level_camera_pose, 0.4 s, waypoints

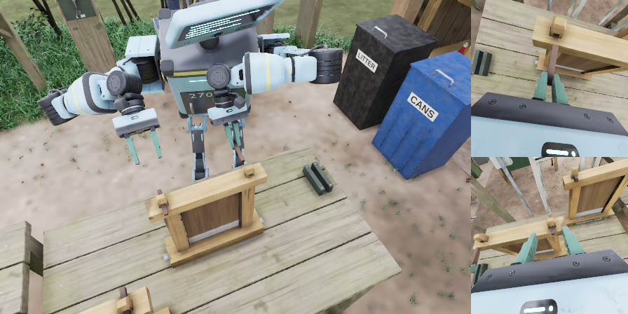R -245 613 499, 31 57 -76, -93 0 -38, 50. L -11 686 614, 20 85 -49, -93 0 -37, 11. Base. Camera 1071, -1 78 63, 100 1 0
R439653375531557424407500462050 L497671403520585451407500463011 B500500500

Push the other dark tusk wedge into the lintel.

L499674400520585451407500462001
